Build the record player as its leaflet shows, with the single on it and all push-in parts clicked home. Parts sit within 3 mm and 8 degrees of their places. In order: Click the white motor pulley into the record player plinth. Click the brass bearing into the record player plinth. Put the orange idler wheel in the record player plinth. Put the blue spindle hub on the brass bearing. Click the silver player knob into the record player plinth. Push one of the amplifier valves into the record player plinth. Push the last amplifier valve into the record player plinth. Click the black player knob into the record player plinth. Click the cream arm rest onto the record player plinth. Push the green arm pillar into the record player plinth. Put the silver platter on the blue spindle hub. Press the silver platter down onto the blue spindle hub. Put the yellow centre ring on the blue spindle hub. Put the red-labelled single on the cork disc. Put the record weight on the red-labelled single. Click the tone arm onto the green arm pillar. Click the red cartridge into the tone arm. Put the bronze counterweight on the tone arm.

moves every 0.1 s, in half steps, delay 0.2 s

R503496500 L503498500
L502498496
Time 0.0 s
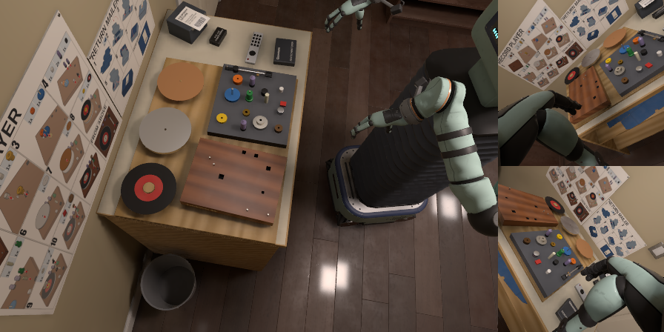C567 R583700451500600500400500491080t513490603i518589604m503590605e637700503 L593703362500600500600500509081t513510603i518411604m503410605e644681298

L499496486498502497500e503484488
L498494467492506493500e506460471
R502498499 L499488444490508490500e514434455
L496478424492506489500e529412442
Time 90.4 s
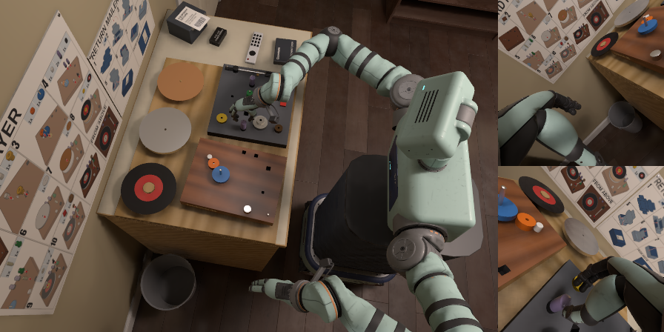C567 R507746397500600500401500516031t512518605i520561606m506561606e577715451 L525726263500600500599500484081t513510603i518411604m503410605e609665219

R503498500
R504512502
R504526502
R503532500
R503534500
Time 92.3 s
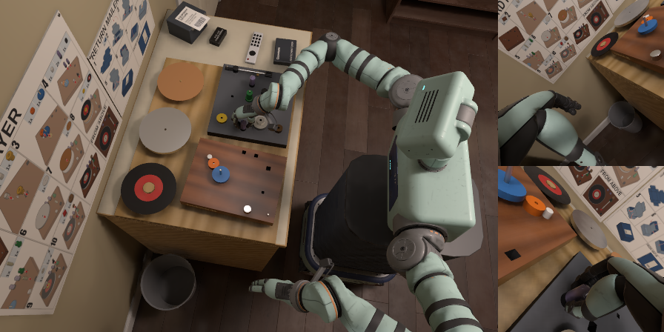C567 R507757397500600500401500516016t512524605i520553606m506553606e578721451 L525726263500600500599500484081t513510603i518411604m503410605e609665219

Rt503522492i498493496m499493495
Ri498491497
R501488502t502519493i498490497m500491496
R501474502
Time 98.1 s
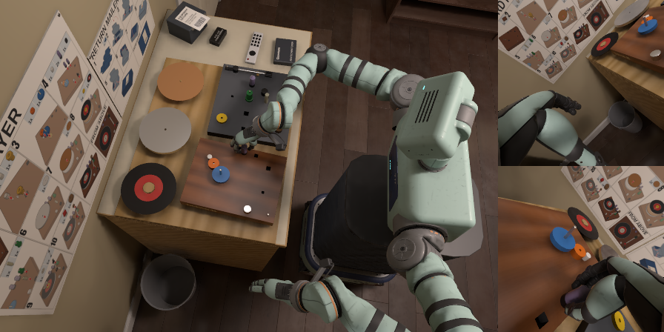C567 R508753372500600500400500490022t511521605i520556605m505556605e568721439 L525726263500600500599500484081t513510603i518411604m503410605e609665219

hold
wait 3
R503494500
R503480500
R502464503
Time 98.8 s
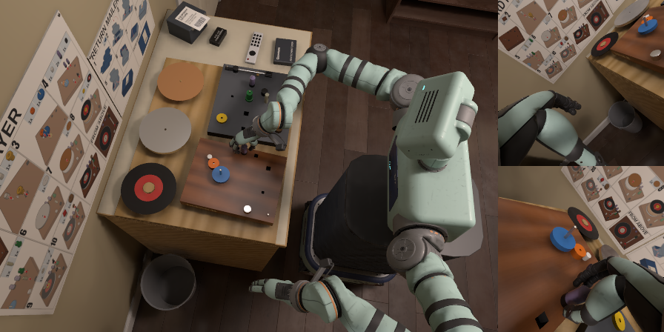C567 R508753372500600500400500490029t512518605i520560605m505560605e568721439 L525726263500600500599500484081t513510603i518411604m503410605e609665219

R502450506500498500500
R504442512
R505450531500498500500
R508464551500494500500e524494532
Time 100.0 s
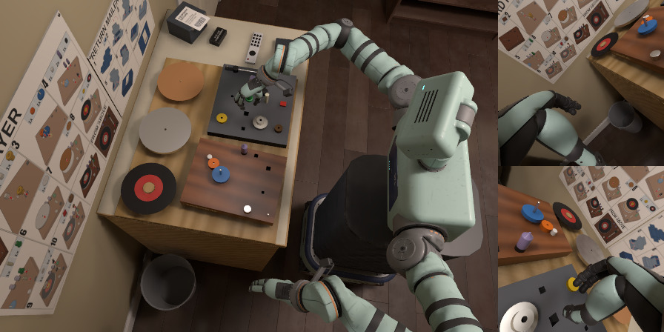C567 R512739408500600499403500476029t512518605i520560605m505560605e587714459 L525726263500600500599500484081t513510603i518411604m503410605e609665219

R515498601502488499500
R512500591500490500500e535504514
R510508575501492502500e526512508
R507520557503494500500
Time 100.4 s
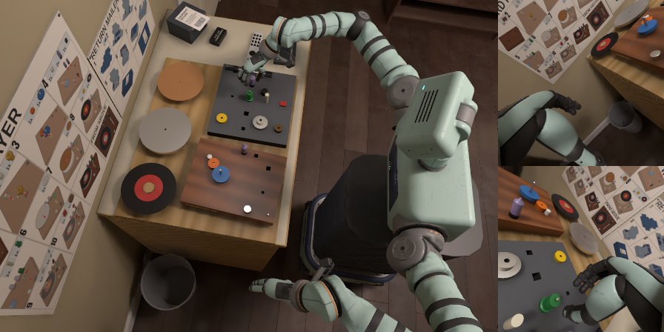C567 R514739431500600499405500468029t512518605i520560605m505560605e601713466 L525726263500600500599500484081t513510603i518411604m503410605e609665219

R506530535
R505534516
R502522503500500500500
hold
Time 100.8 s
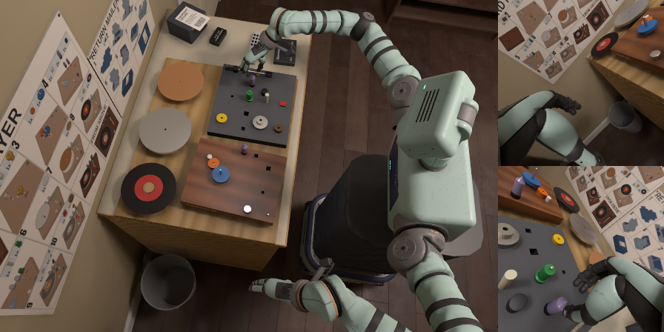C567 R515744442500600500406500465029t512518605i520560605m505560605e606715468 L525726263500600500599500484081t513510603i518411604m503410605e609665218

hold
hold
R502510499
R502526499
R503534498
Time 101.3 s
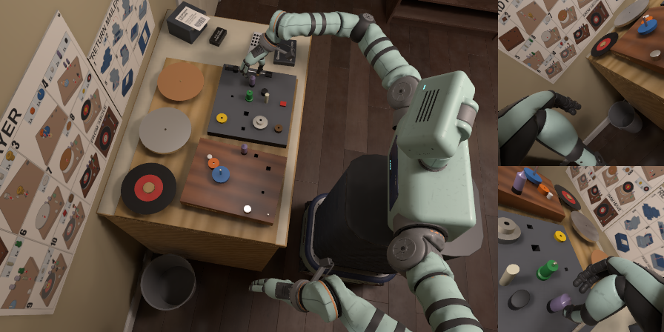C567 R515746443500600500406500465029t512518605i520560605m505560605e607717468 L525726263500600500599500484081t513510603i518411604m503410605e609665218

R503534498
R503530500
R503522500
R502512499
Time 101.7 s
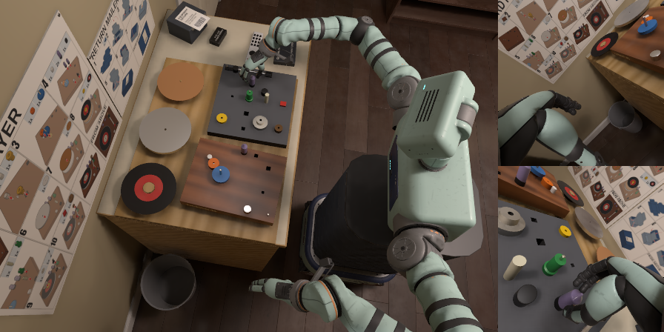C567 R515754442500600500406500465029t512518605i520560605m505560605e607720468 L525726263500600500599500484081t513510603i518411604m503410605e609665219

R502502499
hold
hold
Rt501505500i500497500m500497500
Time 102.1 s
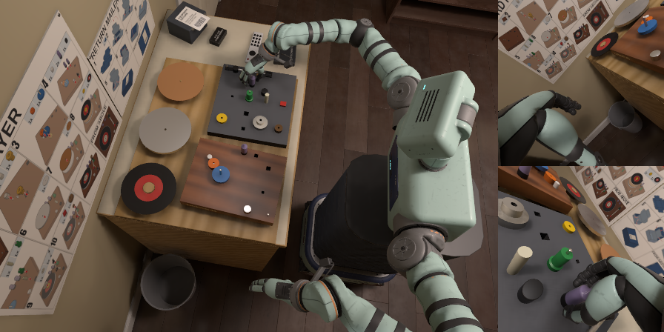C567 R515757443500600500406500465029t512518605i520560605m505560605e608722468 L525726263500600500599500484081t513510603i518411604m503410605e609665218

Rt501507500i500494500m500495500
Rt500507500m500495500
Rt500506500i500494500m500495500
Rt500505500i500494500m500495500
Rt500500499i500494500m500495500
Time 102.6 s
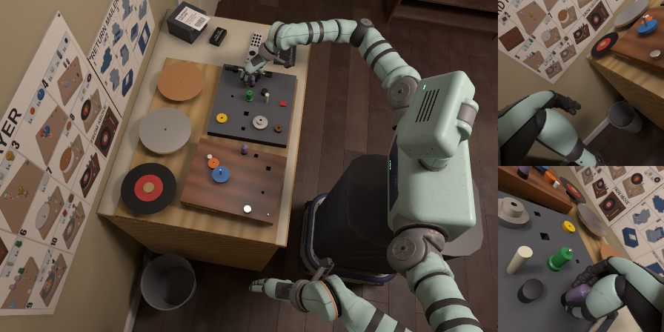C567 R515757443500600500406500465017t513525605i520555606m505555605e608722468 L525726263500600500599500484081t513510603i518411604m503410605e609665219

Rt500505498i499498499m500498499
Rt501514496i499496498m500496498
Rt502521493i498493497m500494496
Rt502521493i498491497m500492496
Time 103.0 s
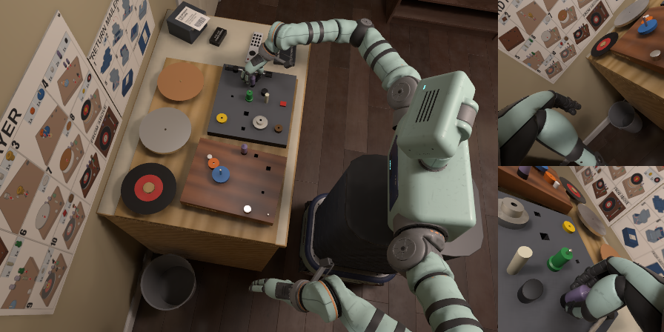C567 R515757443500600500406500465015t512524605i520552606m505552606e608722468 L525726263500600500599500484081t513510603i518411604m503410605e609665219

R502494499i498490497m500491496
R502482499
R502466499
R502448499
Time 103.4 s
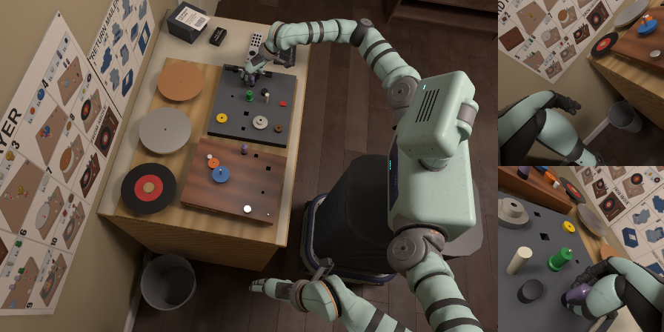C567 R515757442500600500406500465013t512527604i520552606m506553605e608722468 L525726263500600500599500484081t513510603i518411604m503410605e609665219

R503432500
R503424498
R502426493500498500500
R502440479500496500500
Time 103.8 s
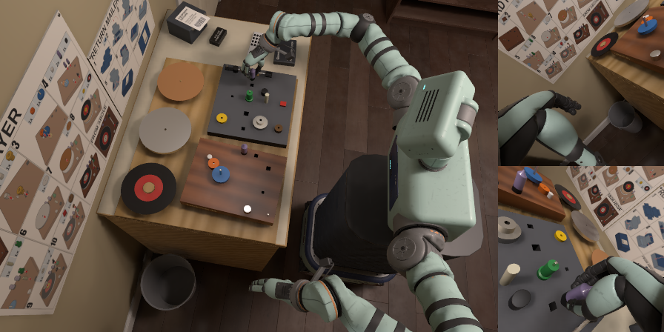C567 R515745442500600500406500465012t512527604i520552606m506553605e607717468 L525726263500600500599500484081t513510603i518411604m503410605e609665218

R502454462500492500500
R503472443500488500500
R505488429500486500500
R504496415500482500500
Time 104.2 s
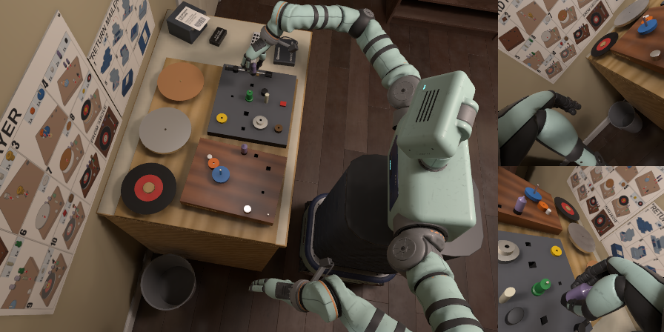C567 R516733436500600500408500460012t512527604i520552606m506553605e604711467 L525726263500600500599500484081t513510603i518411604m503410605e609665219

R505496402500480500500
R505496395500478500500
R505496392498478501500
R505496395498478501500
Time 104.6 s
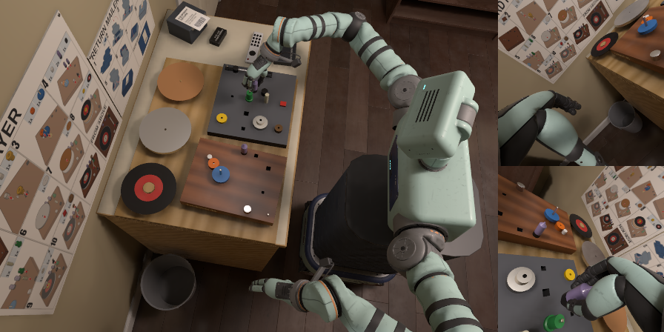C567 R516733417500600501414501448012t512527604i520552606m506553605e597712464 L525726263500600500599500484081t513510603i518411604m503410605e609665219

R504496398499478498500
R505498395499478498500
R504498398498478501500e442516451
R505498409498482501500e448516453
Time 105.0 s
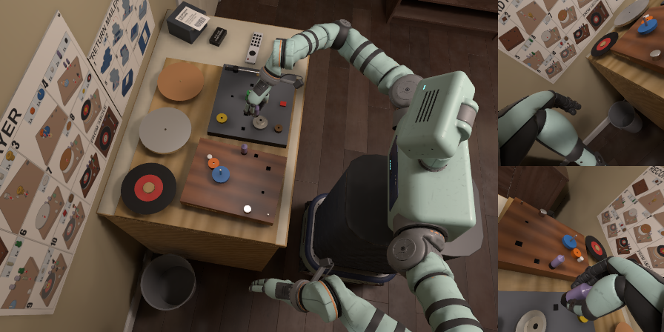C567 R517733393501600501424501435012t512527604i520552606m506553605e585714457 L525726263500600500599500484081t513510603i518411604m503410605e609665219

R504500425498484501500
R505516439498488501500t503518493i498490496m499491496
R504532455498490501500
R504548475
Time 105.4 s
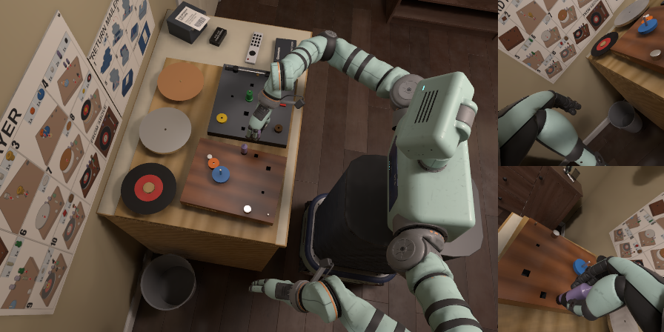C567 R518734374500600501434501425012t512527604i520552606m506553605e574716447 L525726263500600500599500484081t513510603i518411604m503410605e609665219

R503556490
R502552499
R501540502
R504520502
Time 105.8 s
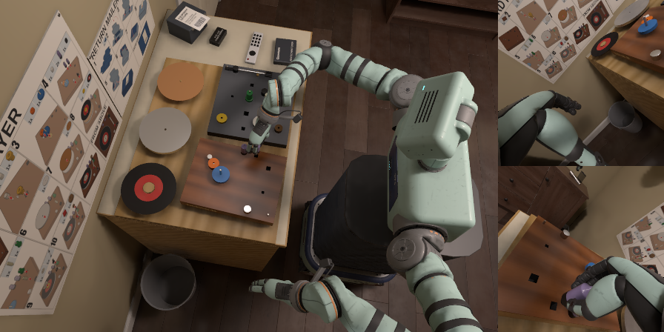C567 R518745369500600500436500423012t513528604i520553605m505553605e572723444 L525726263500600500599500484081t513510603i518411604m503410605e609665219

R504506502
hold
hold
R503500500
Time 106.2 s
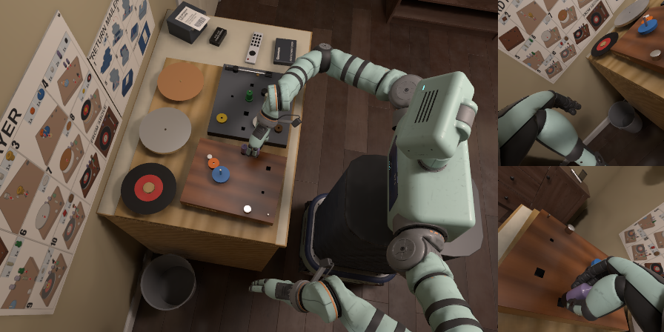C567 R518750369500600500436500423012t513528604i520553605m505553605e573727444 L525726263500600500599500484081t513510603i518411604m503410605e609665219

R504506502
R504510502
R503508500
R503504500
